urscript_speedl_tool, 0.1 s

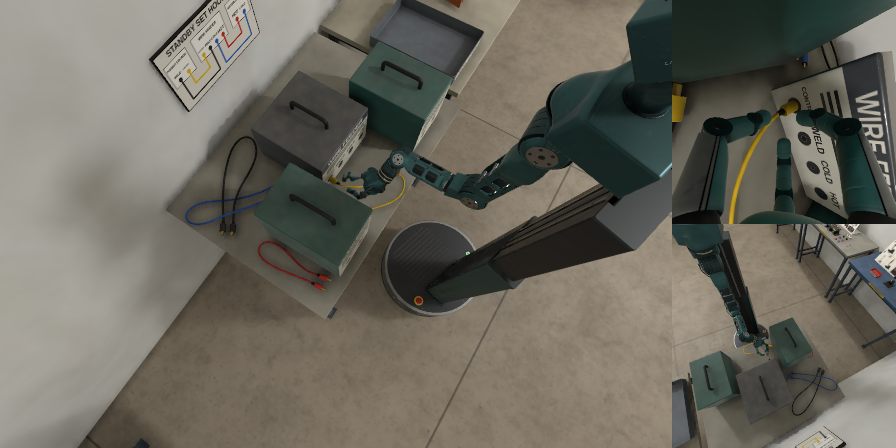R 21 1189 520, -76 62 21, -7 -40 92, 35, tips 0 -26 153, 22 13 152, -23 13 152. Base. Camera 2102, -3 96 29, 100 3 0

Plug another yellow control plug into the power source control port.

speedl(in_tool([-0.001, -0.110, -0.085, 0.41, 0.26, -0.37]), a=5)
rq_move(194)
set_thumb([0.000, 0.000, 0.000])
set_index([0.000, 0.000, 0.000])
set_middle([0.000, 0.000, 0.000])
set_base([0.000, 0.000, 0.00])
